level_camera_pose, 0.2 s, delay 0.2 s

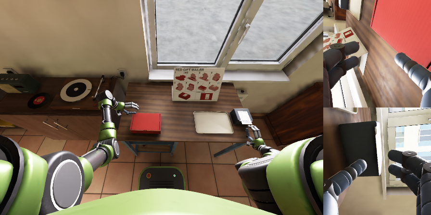R 658 840 337, -8 7 99, 0 -100 7, 30, tips 0 -24 146, 12 23 147, -12 23 147. L -199 770 456, 88 47 4, -46 88 -13, 50, tips 0 34 145, 12 -33 147, -12 -33 146. Base. Head 0 58. Camera 917, 0 85 53, 100 0 0
R664710334492507599500400507030t500500500i500500500m500500500 L450693364588547504454588487050t500500500i500500500m500500500 B500500500 E500500

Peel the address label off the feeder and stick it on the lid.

R665710342492507599499400507030m500501500 Lm500501500
